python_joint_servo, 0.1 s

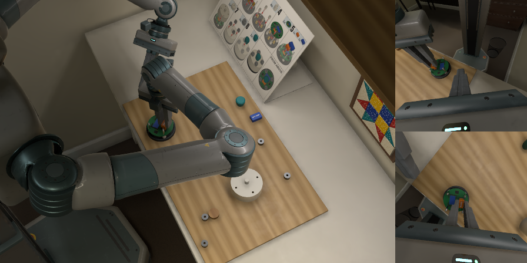R joints 74 21 -95 114 -107 87 67, 480 -28 67, 0 -1 -100, 44 -90 1, 15. L joints 84 30 -109 84 132 -80 -112, 497 109 103, -63 -31 -71, -43 90 0, 0. Torso joints 775. Base. Camera 34 -846 1534, 30 42 -86, 79 -61 -2
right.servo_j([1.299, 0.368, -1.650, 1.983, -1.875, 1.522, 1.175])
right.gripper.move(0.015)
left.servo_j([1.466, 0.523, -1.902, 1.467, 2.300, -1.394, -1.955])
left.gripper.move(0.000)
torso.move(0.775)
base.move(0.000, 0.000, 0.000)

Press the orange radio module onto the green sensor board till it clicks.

right.servo_j([1.287, 0.368, -1.663, 1.974, -1.892, 1.507, 1.169])
right.gripper.move(0.008)
